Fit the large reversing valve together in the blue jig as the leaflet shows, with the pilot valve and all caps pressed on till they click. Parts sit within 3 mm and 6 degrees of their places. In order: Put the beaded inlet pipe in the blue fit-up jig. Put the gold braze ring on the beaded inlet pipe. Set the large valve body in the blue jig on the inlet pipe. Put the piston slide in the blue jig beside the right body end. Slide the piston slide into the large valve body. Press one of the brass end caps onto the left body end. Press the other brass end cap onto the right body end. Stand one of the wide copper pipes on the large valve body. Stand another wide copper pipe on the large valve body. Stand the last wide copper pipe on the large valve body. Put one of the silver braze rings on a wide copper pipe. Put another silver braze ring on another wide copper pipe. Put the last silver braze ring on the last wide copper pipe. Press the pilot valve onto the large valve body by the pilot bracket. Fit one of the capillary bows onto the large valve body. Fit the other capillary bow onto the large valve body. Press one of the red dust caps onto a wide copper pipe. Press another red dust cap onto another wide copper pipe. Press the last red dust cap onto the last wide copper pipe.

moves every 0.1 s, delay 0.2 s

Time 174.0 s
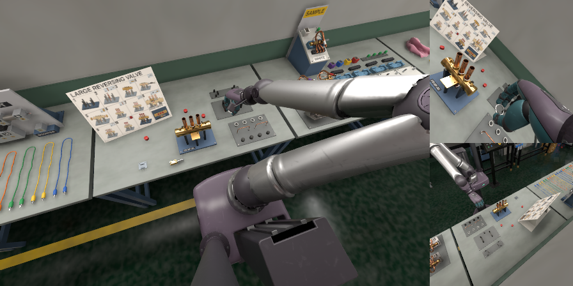C562 R519641365497600503443496582020t515528624i522562626m504564625r487556621l472558609e575537283

R444501495500499501500
R451501496500499501500
R457501496t502505499i499496499
R462502496500499501500
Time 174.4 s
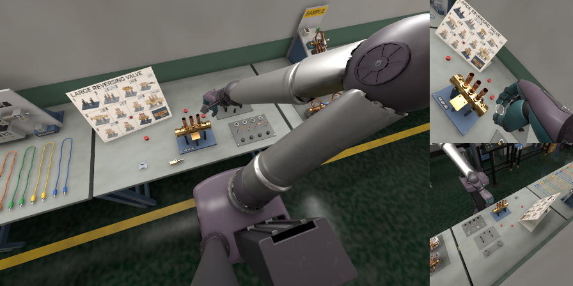C562 R497642363496600502442496581020t515528624i522562626m504564625r487556621l472558609e555529290

R465502497
R466502497
R467503497500499500500
R468504496
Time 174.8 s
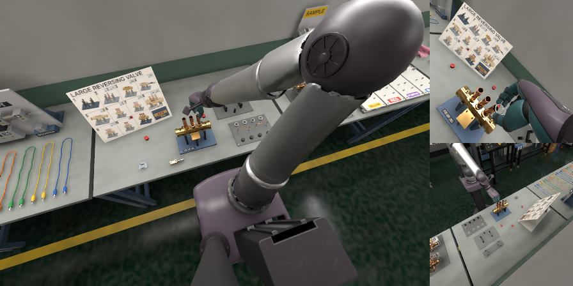C562 R483642362495600502442496581020t516528624i521562626m504564625r487556621l472558609e542527293

R470505496
R474508496500499500500t499505499m500499500
R481514497
R490516499501499500500
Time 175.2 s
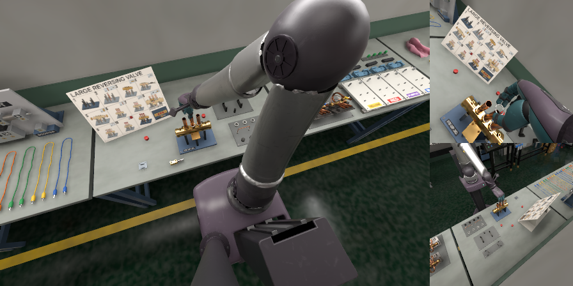C562 R472644361495600502441496581020t516528624i521562626m504564625r487556621l472558609e530527294

R496513499
hold
hold
R502499499
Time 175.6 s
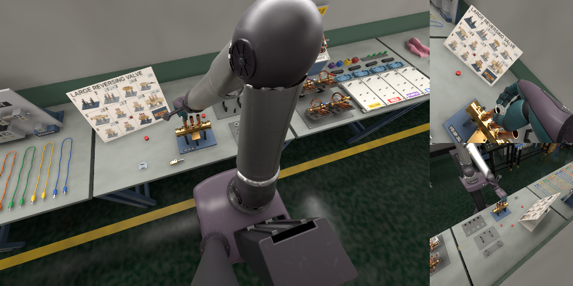C562 R467648361496600502440495580020t515528624i521562626m504564626r487556621l472558609e522528297

hold
hold
hold
hold
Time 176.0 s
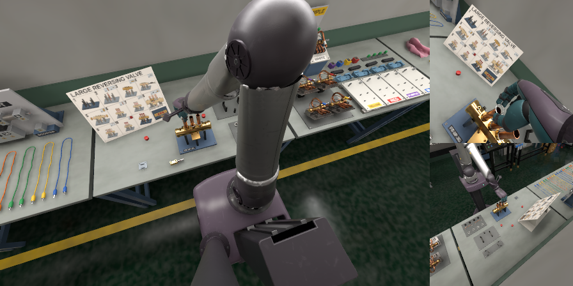C562 R467649361496600503440495580020t515528624i521562626m504564626r487556621l472558609e521529297

hold
R502499498
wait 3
R501503499500500499500
R501505499501500498500
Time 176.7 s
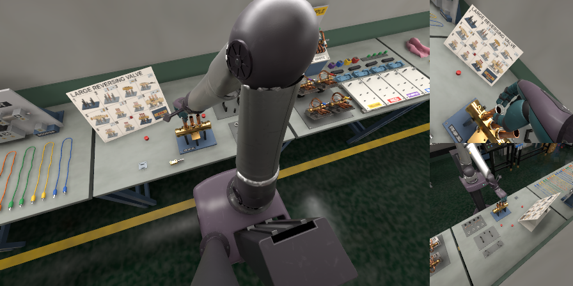C562 R467649360496600503440495580020t515528624i521562626m504564626r487556621l472558609e521528297

R500507499
R501507499
R502509499
R502513500
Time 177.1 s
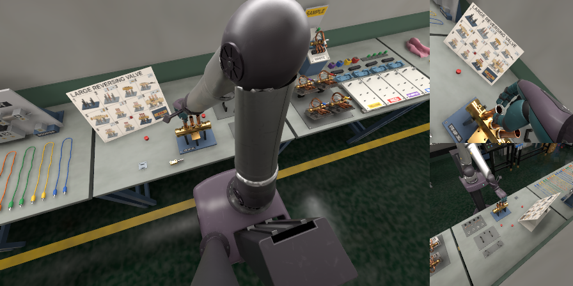C562 R467650360497600503440496580020t515528624i521562626m504564626r487556621l472558609e519529296

R501520500
R501527499e474511516
R501531499e471514518
R501530499e472515518
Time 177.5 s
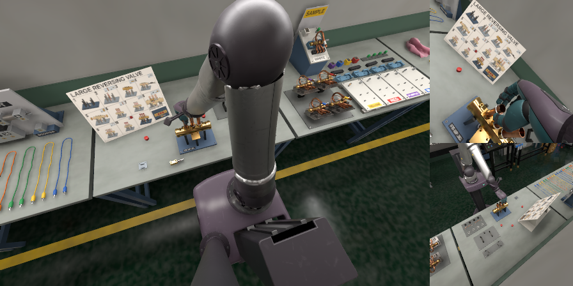C562 R467655360497600503440496580020t515528624i521562626m504564626r487556621l472558609e515530299

R502524499e479513516
R502516500e486509512
Re493505506
hold
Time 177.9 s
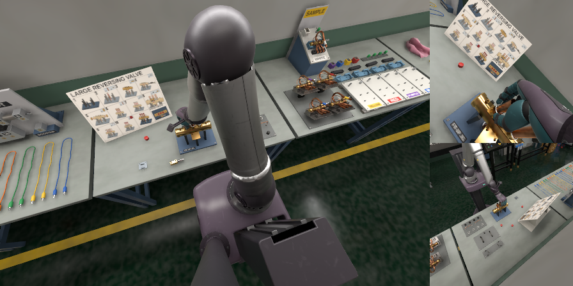C562 R467665360497600503440496580020t515528624i521562626m504564626r487556621l472558609e506535305

R501500499
hold
hold
Rt500502500i500498500m500499500
Rt500499500i500499500m500499500
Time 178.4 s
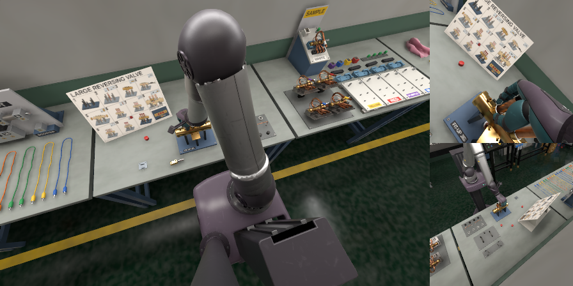C562 R467667360497600503440496580020t515528624i521562626m504564626r487556621l472558609e504536307

Rt500498500i500502500m500502500r500502500l500502500
Rt500496500i500504500m500505500r500505500l500505500
Rt500495500i500509500m500507500r500512500l499511500
Rt500497500i500507500m500504500r500512500l499512500
